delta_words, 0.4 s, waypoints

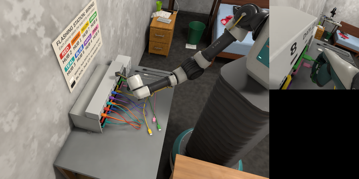R -34 936 818, -29 95 10, 34 1 94, 0, tips 17 38 107, 19 50 108, 7 45 63, -10 43 56, -22 41 51. Base. Camera 1768, 0 76 65, 100 0 0

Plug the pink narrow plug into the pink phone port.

R left 3 tipaway 0t502511494i503490493m500500500r500500501l501501501 B500500500
